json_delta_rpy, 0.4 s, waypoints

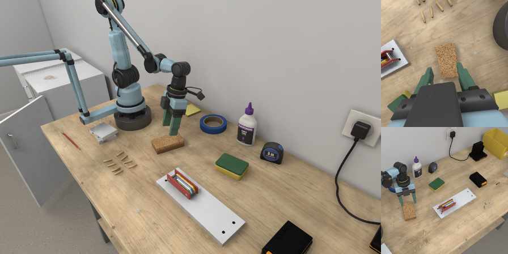R 253 11 87, -5 -26 -96, -96 28 -3, 59. Camera 856 -410 596, -62 54 -57, 66 75 -2

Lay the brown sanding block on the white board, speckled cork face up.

{"arm": {"position": {"x": -6.7, "y": 1.4, "z": -7.8}, "rotation": {"roll": 0.7, "pitch": 1.5, "yaw": 0.7}, "grip": 1.00}}
